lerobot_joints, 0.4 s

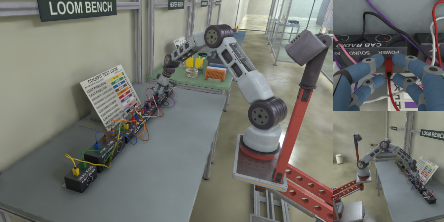R joints 31 44 83 17 37 -133, 920 -336 97, 34 0 -94, 0 100 0, 11, tips 18 -14 147, 18 14 146, -18 14 147, -18 -14 146. Torso joints 415. Base. Camera 420 1015 679, 28 -86 -44, -94 -33 4
{"j1.pos": 31.2, "j2.pos": 43.6, "j3.pos": 82.9, "j4.pos": 17.2, "j5.pos": 37.4, "j6.pos": -133.5, "grip.pos": 9, "thumb_x.pos": 18.4, "thumb_y.pos": -13.8, "thumb_z.pos": 146.7, "index_x.pos": 18.4, "index_y.pos": 13.7, "index_z.pos": 146.5, "middle_x.pos": -18.4, "middle_y.pos": 14.1, "middle_z.pos": 146.9, "ring_x.pos": -18.4, "ring_y.pos": -13.9, "ring_z.pos": 146.3, "t1.pos": 415.1, "forward.pos": 0.0, "left.pos": 0.0, "turn_left.pos": 0.0}

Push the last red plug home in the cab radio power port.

{"j1.pos": 32.1, "j2.pos": 32.5, "j3.pos": 91.2, "j4.pos": 17.3, "j5.pos": 40.0, "j6.pos": -133.8, "grip.pos": 18, "thumb_x.pos": 18.4, "thumb_y.pos": -20.5, "thumb_z.pos": 146.7, "index_x.pos": 18.4, "index_y.pos": 20.3, "index_z.pos": 146.5, "middle_x.pos": -18.4, "middle_y.pos": 20.6, "middle_z.pos": 146.9, "ring_x.pos": -18.4, "ring_y.pos": -20.7, "ring_z.pos": 146.3, "t1.pos": 415.2, "forward.pos": 0.0, "left.pos": 0.0, "turn_left.pos": 0.0}
